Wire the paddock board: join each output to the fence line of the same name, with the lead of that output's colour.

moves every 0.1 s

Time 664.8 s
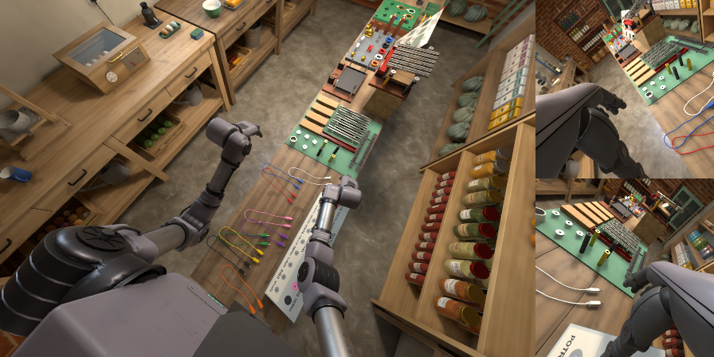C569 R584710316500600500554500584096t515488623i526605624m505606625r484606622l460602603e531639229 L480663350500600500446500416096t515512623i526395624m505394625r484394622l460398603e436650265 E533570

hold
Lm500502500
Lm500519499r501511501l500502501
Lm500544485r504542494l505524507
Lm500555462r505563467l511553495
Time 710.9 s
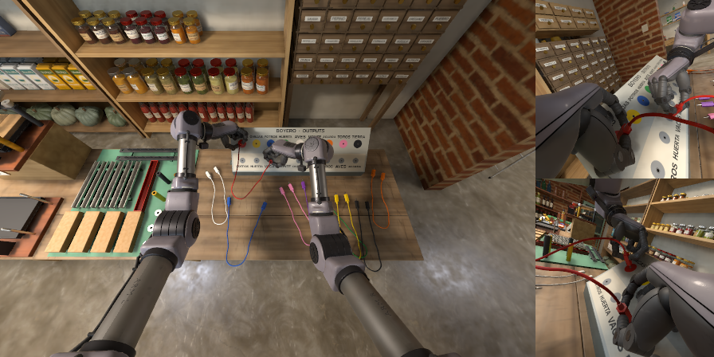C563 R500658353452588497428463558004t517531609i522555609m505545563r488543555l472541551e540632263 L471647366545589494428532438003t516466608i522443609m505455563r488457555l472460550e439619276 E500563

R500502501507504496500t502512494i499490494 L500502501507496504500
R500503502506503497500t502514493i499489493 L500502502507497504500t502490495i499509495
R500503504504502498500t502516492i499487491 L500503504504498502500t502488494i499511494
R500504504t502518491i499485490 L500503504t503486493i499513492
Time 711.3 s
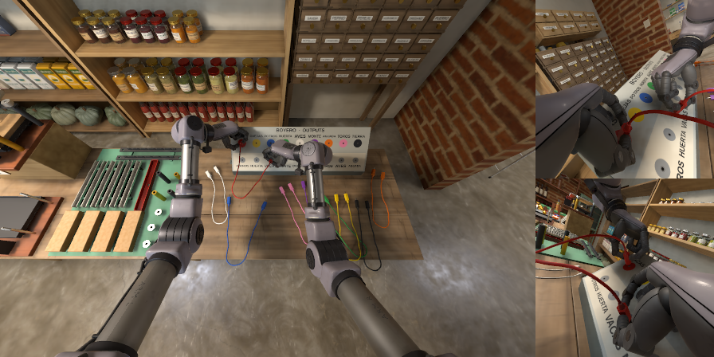C563 R500660354456589505429461558004t516531609i522555609m505545563r488543555l472541551e537634259 L471648367541591503429534438002t516466607i522442609m505455563r488457555l472460550e441623273 E500563

Rt503520490i499483489 L499503503t503484492i499515491
Rt503522488i499482487 Lt503483491i499517489
Lt503482490
L499502501
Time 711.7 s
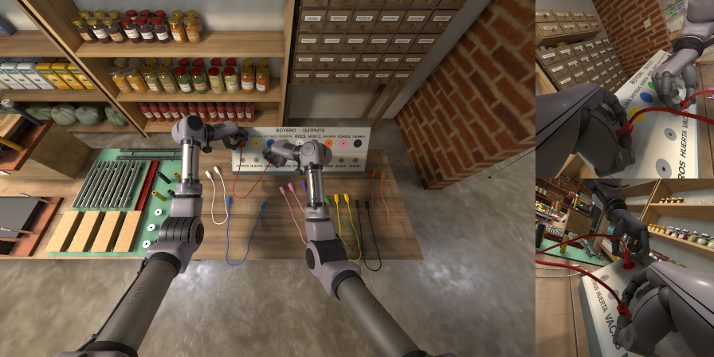C563 R500660354456589505429461558004t516531609i522555609m505545563r488543555l472541551e537634260 L471648367541591503429534438002t516466607i522442609m505455563r488457555l472460550e441622273 E500563

hold
hold
hold
L499501502500501500500
L499501502501501499500
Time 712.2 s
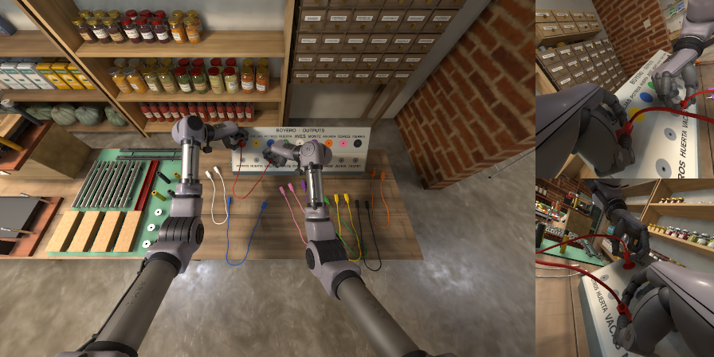C563 R500660354456589505429461558004t516531609i522555609m505545563r488543555l472541551e537634260 L472648367541591503429534439002t516466607i522442609m505455563r488457555l472460550e441622274 E500563

L498502502
L498504502
L498504504500500500500
L498504504
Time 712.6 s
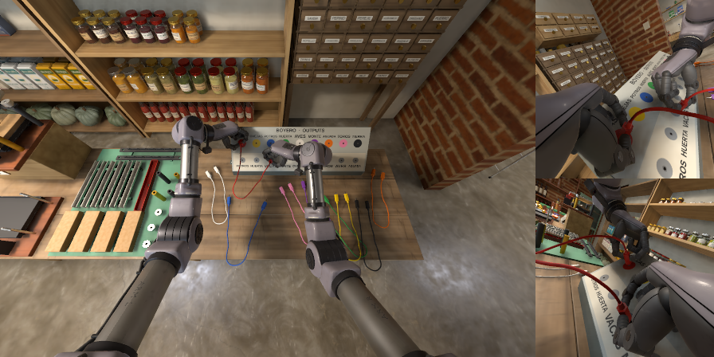C563 R500660354456589505429461558004t516531609i522555609m505545563r488543555l472541551e537634260 L471648367542591503429536439002t516466607i522442609m505455563r488457555l472460550e440622274 E500563

L499503503
hold
hold
Rt502517492i499486491 L499502501t502487494i499514492
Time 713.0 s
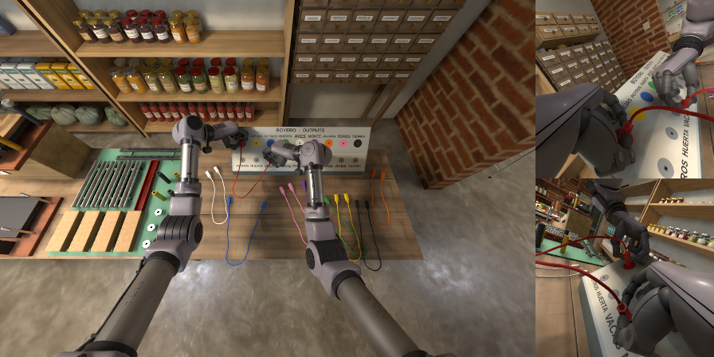C563 R500660354456589505429461558004t516532609i522555609m505545563r488543555l472541551e537634260 L471649368542590503429536440002t516466607i522442609m505455563r488457555l472460550e440622274 E500563

R500500501t501506498i500495498 L499501501t501495498i500505497
Rt500499500i500500501 L500500501t500501500i500499500
R500500500i500501500 L500499500
R500497497499501499500t500499500 L500497496t500501500i500499500
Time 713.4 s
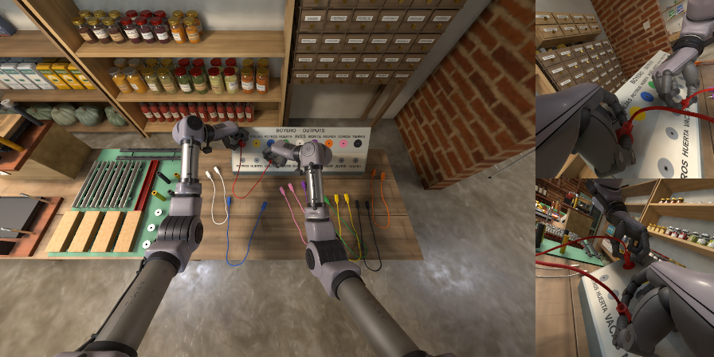C563 R500660354456589505429461558006t516530609i522556610m505545563r488543555l472541551e537634259 L471648367542591503429535439004t516467607i522441609m505455563r488457555l472460550e440622274 E500563

R500495494499502498500i500501499 L499494493500500501500t500501500i500499500
R500492491498503498500t500497499i500503499 L499491490t500503500i500497500
R500492490498503497500t500495499i500505499 L499490489500499501500t500503500
R501494493499502498500t500496500i500504500 L500493493500499501500t500502500m500500501r500501501l500500501
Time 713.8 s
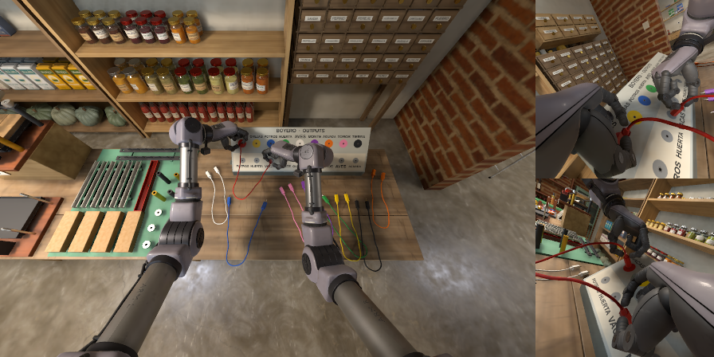C563 R500657350459591505430465562010t516527608i522559609m505545563r488543555l472541551e534636256 L471645364541591504429535439008t516469607i522438609m505455563r488457555l472460550e440626271 E500563

Rt499500500i501504500m500499505r500498505l500498504 Li500499500m500501505r500502505l500501504
Rt499503500m500498507r500497507l501497505 Lt500500501i500499500m500502507r500501505
Rt499504500i500502501m500498508r500498507l501498506 Lm500502508r500501505l500501504
R499500500500501500500t500502500i500499501m500500507r500499507l500499505 Lt500498501i500502500m500500507r500502507l500502506
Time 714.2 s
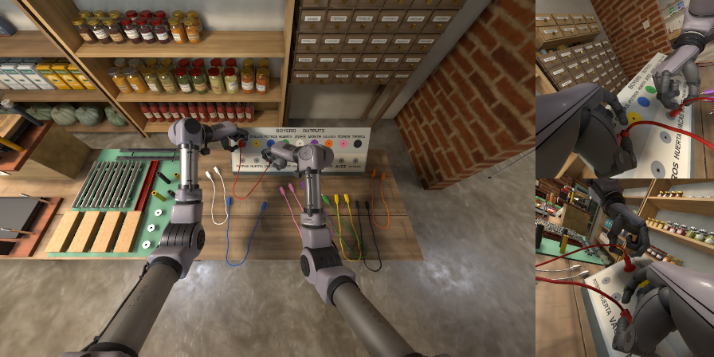C563 R500656350459591505430465563010t515528608i522563609m505543570r489541562l473538556e533636255 L471644363540591504429534439008t516470608i522437609m505457570r488458561l473461554e441626270 E500563

R499500500499502500500t500504500i499496500 L500501500499498500500t500495500i500505500
R499501500498504500500t500505500i499495500 L500501500498496500500
Ri499495500 Li500505500
R500501500t500503500 Lt500498500
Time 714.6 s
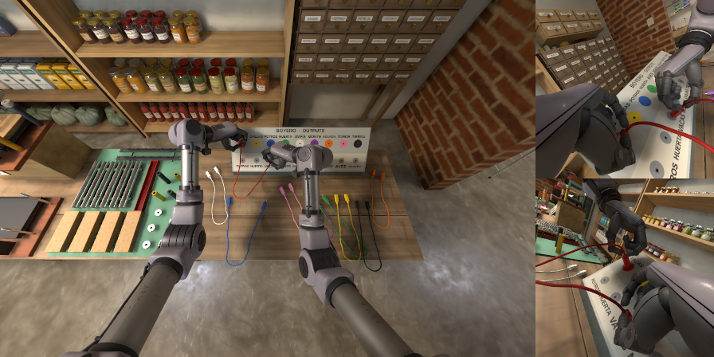C563 R500656350460591505433467566003t515533608i522558610m505544574r489540566l473538559e532636255 L471645363540591504431533436001t516466608i522442609m505456574r489460566l473463559e441627270 E500563

R500501501t500502500 L500501501t500498500
R500502502t500503500 L500502502t500497499i500504498m500500499r500500499l500500499
R500503504t501501499i500497499r500500499 L500503504t499500500i500499500m500501500r500499500l500499500
R500505505t500507497i499492496m500500498r500500497l500500498 L500505505i500501500
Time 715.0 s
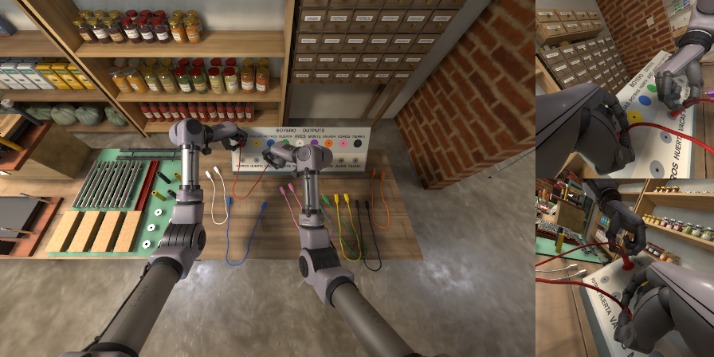C563 R500657350460591505433467566000t517535608i522556610m505544574r489540566l473538559e532636255 L471645364540591504431533436000t517464607i522445609m505456574r489460566l473462559e441626270 E500563

R500507507t500512494i499487492m500500497 L500507507t500497499i500504498m500500499r500500499l500500499
R501508508i499488493m500500497r500500497l500500497 L500508508t499492497i499508496m500500497r500500497l500500497
R502509509t500511496m500500497r500500497 L499510509t500487495i499511494m500500497
R501510510t500513495i499487492m500500497r500500497l500500498 L499511510t500484493i499514492m500500497r500500497l500500498
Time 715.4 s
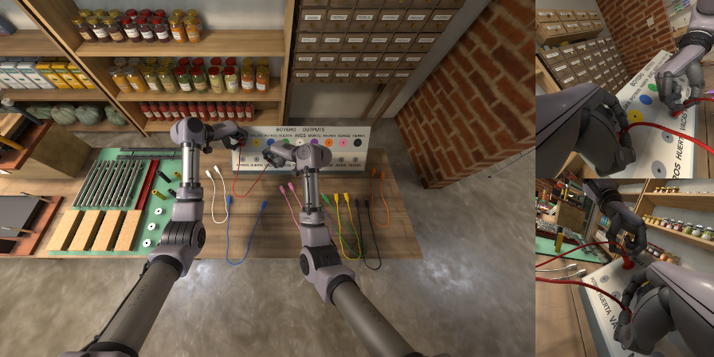C563 R500658352459591505433466566000t517536605i521553608m505544570r489540562l473538556e533635257 L471646366541591504431534436000t517464606i522445608m505457571r489460564l473462557e441625272 E500563

R500508508m500500497r500500497l500500498 Lt501483493i499515491m500500497r500500497l500500498
Rm500500497r500501497l500500498 Lt502482493i499516490m500500497l500500498
R501505506t501516495i499487492m500500497l500501498 L499507505t502481493m500500497r500500497l500500498
R501503504t502517494i499486491m500500497r500501497l500501498 L498504503i499517490m500500497l500499498
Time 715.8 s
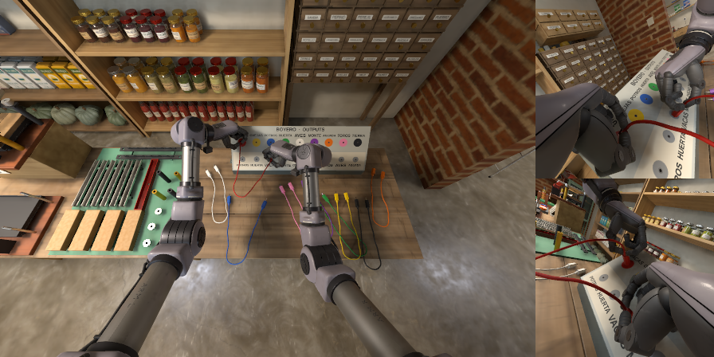C563 R500658352459591505433466566000t516535605i521553607m505544566r488541558l473538554e533635257 L471646366541591504431534436000t517464606i522445608m505457568r489460560l473462554e441624272 E500563

R501501502m500500497r500501498l500501498 L498502501t502481492m500500497r500499497l500499498
R501499502t502515495i499487491l500501498 L499501501i499517489m500500497r500499497l500499498
R500498502t501513496i499488493m500501498r500501499 L499501501t501485493i499515490l500499498
Rt501510497i499490494r500501499l500501499 Lt501488495i499512493m500499498r500499498
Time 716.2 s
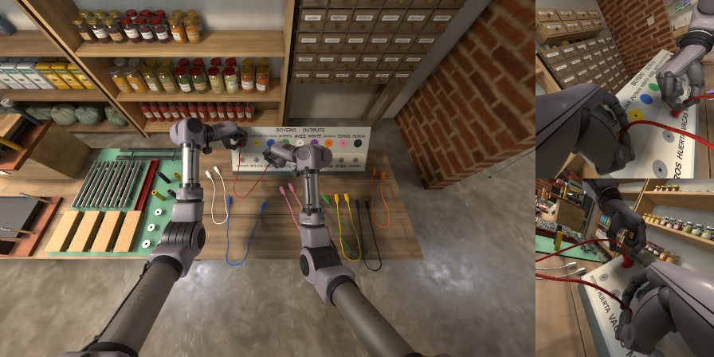C563 R500658351460591505433467566000t516537606i521553608m505544563r488542556l472539551e533635256 L471646365540591504431533436000t516462607i522445609m505457564r488459557l472461552e441625271 E500563

R500499503t501508498i499492496 Lt500492497i499509495l500499499
Rt501506499i500494497 Lt501495498i500507496m500499499r500498499
Rt500505500i499495498 Lt501496499i500506497r500499500
Rt499498505i500502504m500500502r500499502l500499502 Lt500499500i500502498m500500502r500500502l500501502
